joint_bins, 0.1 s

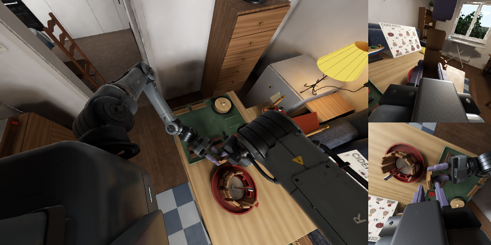R joints 117 -5 -106 99 -67 23 -17, 378 92 330, 0 0 -100, -52 85 0, 30. L joints 36 65 -100 119 33 17 43, 374 100 218, 52 -85 0, -85 -52 -1, 33. Torso joints 772. Base. Camera 180 59 824, 14 42 -90, 95 -32 0

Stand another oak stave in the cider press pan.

125 127 126 128 130 124 128 82 128 128 128 128 128 128 128 0 128 128 128 128
